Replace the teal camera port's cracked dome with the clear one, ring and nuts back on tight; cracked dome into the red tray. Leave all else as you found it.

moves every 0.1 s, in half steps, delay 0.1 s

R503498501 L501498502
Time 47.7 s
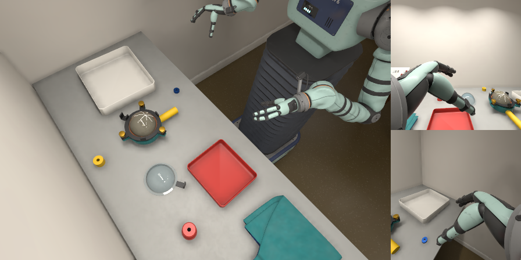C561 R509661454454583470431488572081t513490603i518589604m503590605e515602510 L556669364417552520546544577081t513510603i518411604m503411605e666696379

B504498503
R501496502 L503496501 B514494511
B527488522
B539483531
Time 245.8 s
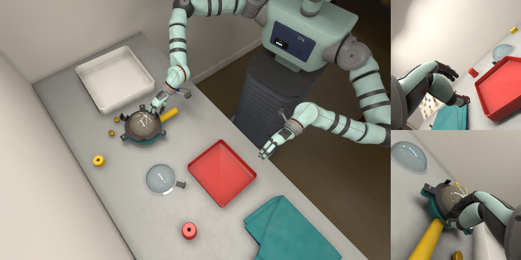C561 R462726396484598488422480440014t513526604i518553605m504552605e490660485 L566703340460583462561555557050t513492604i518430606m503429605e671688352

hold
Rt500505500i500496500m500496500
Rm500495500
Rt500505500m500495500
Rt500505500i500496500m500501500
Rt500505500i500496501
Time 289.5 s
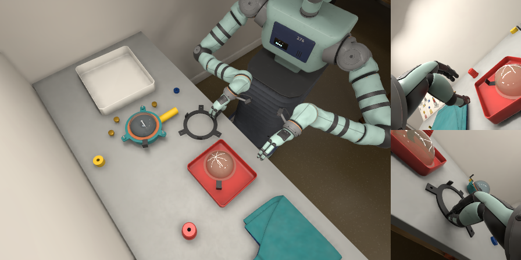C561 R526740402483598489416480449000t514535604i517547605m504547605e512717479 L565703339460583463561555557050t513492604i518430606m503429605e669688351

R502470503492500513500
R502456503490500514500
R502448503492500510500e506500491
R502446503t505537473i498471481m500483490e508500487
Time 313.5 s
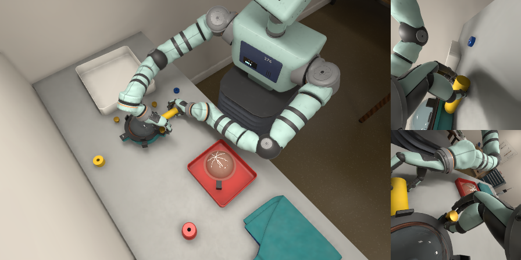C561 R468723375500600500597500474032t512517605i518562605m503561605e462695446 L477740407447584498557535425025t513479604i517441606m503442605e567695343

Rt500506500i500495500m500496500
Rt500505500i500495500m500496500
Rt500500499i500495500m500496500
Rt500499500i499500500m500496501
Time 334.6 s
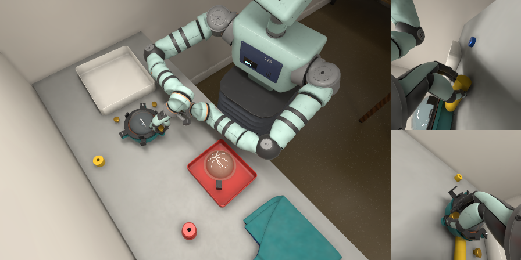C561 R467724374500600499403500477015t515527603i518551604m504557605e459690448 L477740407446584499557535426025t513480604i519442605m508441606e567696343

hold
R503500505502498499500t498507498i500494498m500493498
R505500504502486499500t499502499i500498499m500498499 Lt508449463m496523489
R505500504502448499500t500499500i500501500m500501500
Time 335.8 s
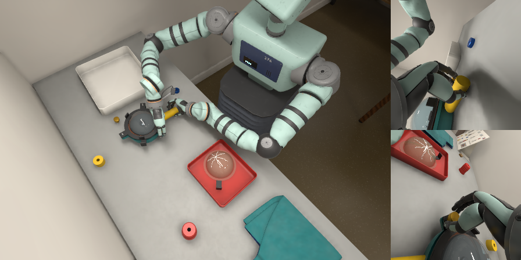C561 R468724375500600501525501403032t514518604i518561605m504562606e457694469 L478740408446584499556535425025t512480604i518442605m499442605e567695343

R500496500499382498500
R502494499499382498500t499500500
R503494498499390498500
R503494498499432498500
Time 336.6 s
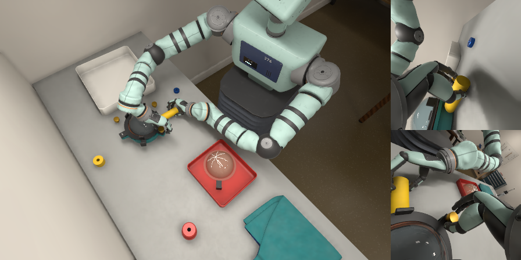C561 R468724375501600500597499476033t513517604i518562605m504562606e459690448 L478740408446584499556535425025t512480604i518442605m499442605e567695343

hold
R499496503t500505500i500495500m500494500 Lm501523489
R498496504
Ri500495500m500494499
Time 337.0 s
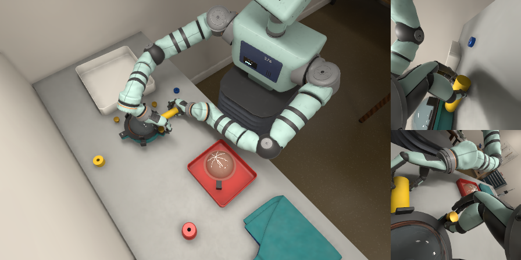C561 R467724376500600500597500476029t513519604i518560605m504560606e459690448 L477740407446584499557535425025t513480604i518442605m504442605e567695343

Rt500504500i500495500m500494499
Rt500499500i500495500m500494500
Ri500495500m499500500
Rt500504499i500498499m500499499
R500498500500506500500t501511497i500496498m500498498
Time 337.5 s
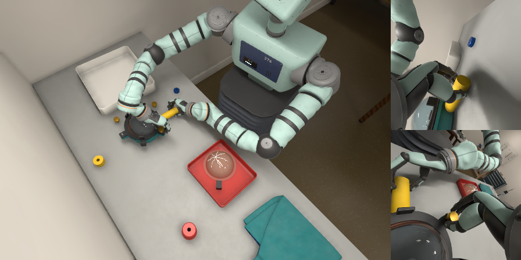C561 R467724376501600500597499476023t513520605i518554606m503555606e459690448 L477740407446584499557535425025t513480604i518442605m503442605e567695343

R502498499500542500500t501515496i499492497m500495498
R503496501501580502500t501511498i499493498m500496499
R504496502500598500500t501511498i499493498
R503496501498600501500t501512497i500491497m501495498e494518569
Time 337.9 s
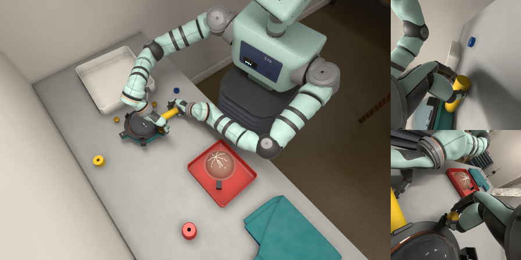C561 R467724376500600501579501439020t512523604i517554605m503555605e458692456 L477740407446584499557535425025t513480604i518442605m503442605e567695343

R502498499498600501500t502514496i500490497
R502498499499600498500t502514496m500494498
R503498501499600498500e497498524
R503498501500600500500
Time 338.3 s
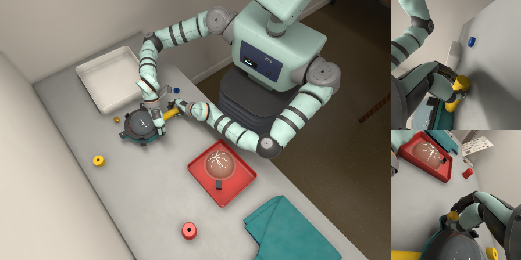C561 R467724375500600501516500401019t512523604i518554605m503555605e456693469 L477740407446584499557535425025t513480604i518442605m503442605e568695343

R503498501500602500500
R502498499500602500500
R502498499501602502500e511506442
R503498501501602502500
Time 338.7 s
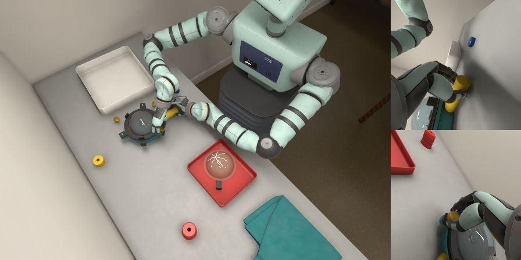C561 R467724375502600500443501418019t512524604i518554605m503555605e456692466 L477740407446584499557535425025t513480604i518442605m503442605e567695343

R501498502501600502500
R501498502502594503500
R502496499502558503500
hold
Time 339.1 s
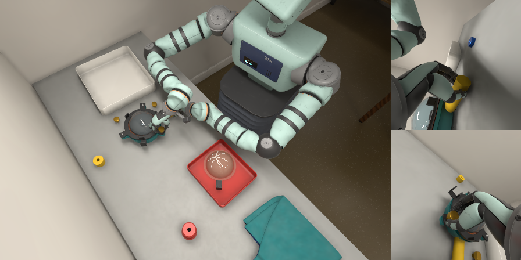C561 R467724375501600499403500474019t513524604i519554605m503555605e459691450 L477740407446584499557535425025t513480604i518442605m503442605e567695343

Rt502511497i499491497m501495498
Rt502509498i499493498m501496498
Rt501507499i499495499m501497499
R503496501500498500500t500503500i500498500m500499500
R503496501500488500500t499500500i500501500m499500500
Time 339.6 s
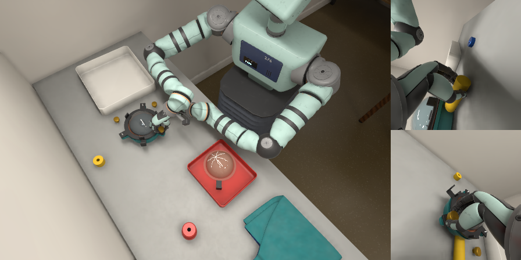C561 R467724375500600500403500478019t513523604i518554605m503555605e459689448 L477740407446584499557535425025t513480604i518442605m503442605e568695343

R504498502500448500500t500499500i500501500m499501500
R504500502500406500500t500499500i500502500m500502500
R502498503500386500500t500498500i500502500m500503500
R502496503498382501500t500495500i500504500m500505500
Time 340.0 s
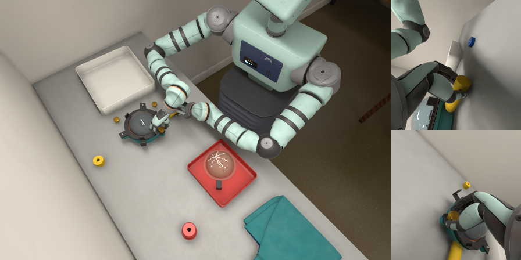C561 R467724375501600500418501443023t513522605i519557606m502557606e458694456 L477740407446584499557535425025t513480604i518442605m503442605e568695343

R503496501497382499500t500496500i500505500m500505500
R501496502497382499500i499504500m501503500
R498496501497384499500i499502500
R500496500499384498500t500499500e503506476
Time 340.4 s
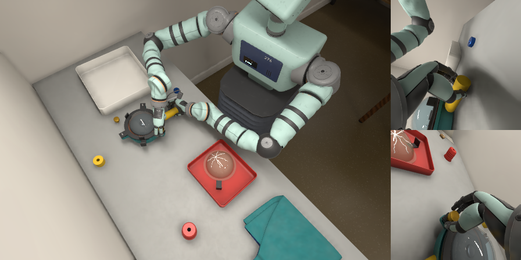C561 R468724375500600501482501402031t512518605i519561606m503562606e456693469 L477740407446584499557535425025t513480604i518442605m503442605e568695343

R502494499499384498500
R502496499499384498500
R503496501499382498500
R503494501499390498500
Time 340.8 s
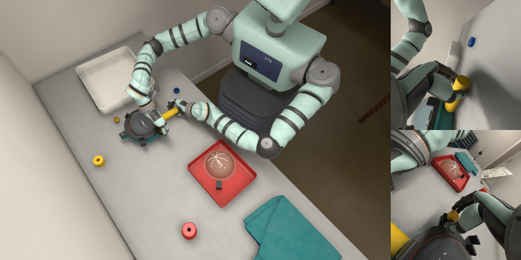C561 R467724375500600500572500431033t512517605i518562606m504562606e457693460 L477740407446584499557535425025t513480604i518442605m503442605e568695343

R502494499500432500500
R503496501501476502500
hold
hold
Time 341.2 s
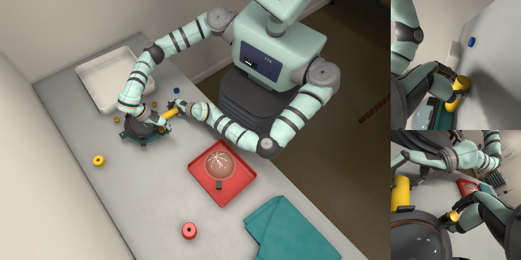C561 R467724375500600499597499476033t512517605i518562606m504562606e459689449 L477740407446584499557535425025t513480604i518442605m503442605e567695343

R503496501t500503500i500496500m500497500
R501496502t500505500i500494500m500494500
Rt500505500i500494500
Rt500505500i500494500m500494500
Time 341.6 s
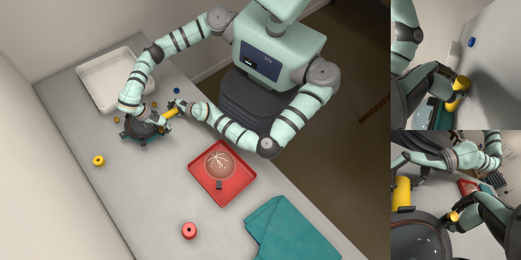C561 R467724376500600500597500476028t512519605i518559606m504560606e459689449 L477740407446584499557535425025t513480604i518442605m503442605e568695343

Rt500504500i500494500m500494500
Rt501500500i500498500m500499500
Rt501506498i500495498m500497498
R503498501500506500500t501512496i500492497m500496497
R503498501500542500500t501517495i500489496m500494497
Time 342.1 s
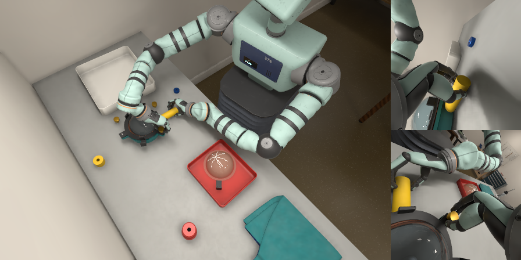C561 R467724376500600500597500476022t513522605i518555606m504556606e459689449 L477740407446584499557535425025t513480604i518442605m503442605e567695343

R503496501500582500500t501511497i500493498m500496499
R503496501500598500500t501511497i499493498m500496499e491524572
R502496499500600500500t502512497i499492498m500495499
R502498499499602498500t502514496i499491497m500494498
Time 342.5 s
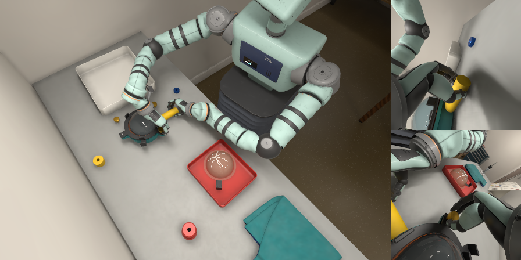C561 R467724376500600500580500440019t512523604i519554605m503556605e457692460 L477740407446584499557535425025t513480604i518442605m503442605e568695343

R502498499499602498500t502515496i499490497e494498545
R500496500500600500500
R502498499500602500500t502514496e499498503
R502498499498602501500
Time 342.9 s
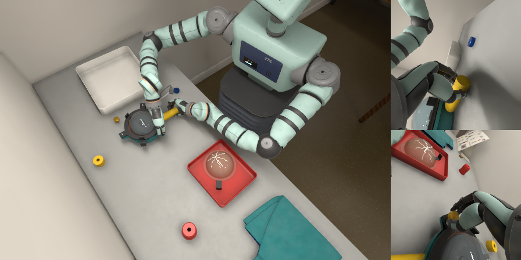C561 R467724375501600501506501400019t512524604i518555605m503556605e455691470 L477740407446584499557535425025t513480604i518442605m503442605e567695343

R501496502498602501500
R501496502500602500500
R500498500501602502500
R500498500501602502500
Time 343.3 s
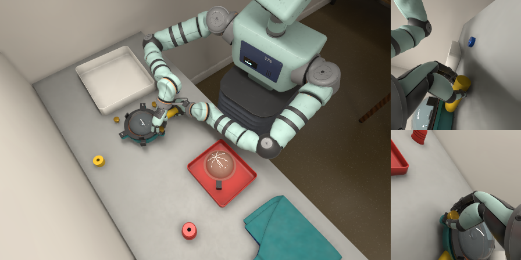C561 R467724375502600500435501424019t513524604i518555605m503556605e456691463 L477740407446584499557535425025t513480604i518442605m503442605e567695343

R501496502501594502500
R501496502502558503500
hold
hold
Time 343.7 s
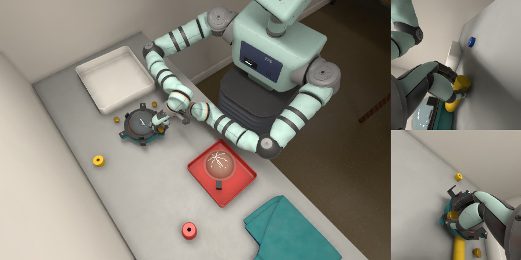C561 R467724375500600499403500478019t514524604i518555605m503555605e458688448 L477740407446584499557535425025t513480604i518442605m503442605e567695343

R501496502500500500500
Rt500510497i499491497m501496498
R501496502500496500500t500503499i500497499m500498499
R501496502500486500500t500499500i500501500m500501500
